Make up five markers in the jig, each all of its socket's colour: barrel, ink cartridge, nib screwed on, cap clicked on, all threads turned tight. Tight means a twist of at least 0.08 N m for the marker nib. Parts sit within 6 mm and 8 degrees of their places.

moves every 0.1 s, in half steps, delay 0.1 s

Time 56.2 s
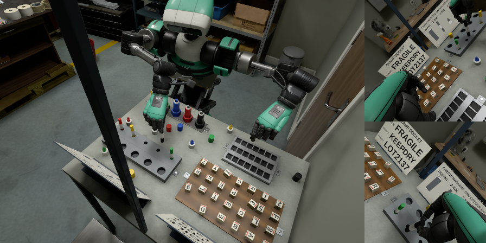C548 R489651384500600500473500404002t515533624i516556626m507544567r490541559l479540554e448620477 L573644366500600501576499565026t515482625i515424625m507457574r490460566l479460559e620637446

R572462563m500500497r500501498l500501498
R574468565e514464516
R575476567m500501498r499501498l500501498e519460517
R578482568e524464515
R578482568
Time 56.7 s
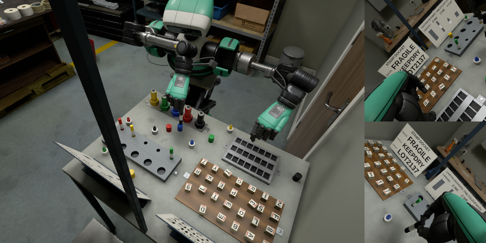C548 R509644402499600500473500404002t515533624i516556626m507545563r490542556l478542551e452611481 L573644366500600501576499565026t515482625i515424625m507457574r490460566l479460559e620637446

R578490568500500500500
R574496563
R565504557
R547512541e518492504
R528516526e514492503
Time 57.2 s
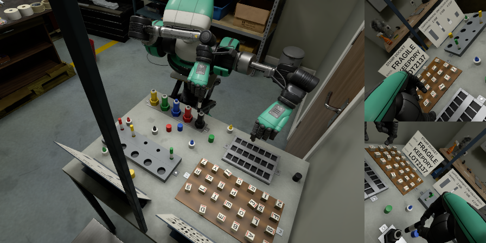C548 R526644417499600500473499404002t515533624i516556626m507545563r490542556l478542551e459607482 L573644366500600501576499565026t515482625i515424625m507457574r490460566l479460559e620637446

R512510510e506498500
R503502503
hold
hold
R498504501497500499500
R496510501493500498500
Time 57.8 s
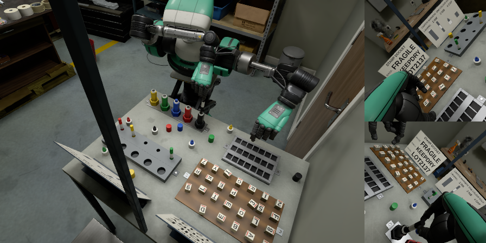C548 R528646419499600500473500404002t515533624i516556626m507545563r490542556l478542551e459607482 L573644366500600501576499565026t515482625i515424625m507457574r490460566l479460559e620637446

R496514501493500498500
R498518501
R500530500
R500542500
R500552500
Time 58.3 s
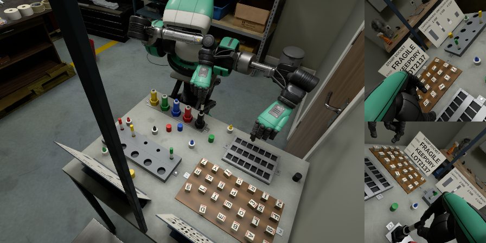C548 R527652418500600496473496404002t515533624i516556626m507545563r490542556l478542551e456609481 L573644366500600501576499565026t515482625i515424625m507457574r490460566l479460559e620637446

R498560501e495516491
R500558500e495514493
R500550500
R501534502
R499520503e497518491
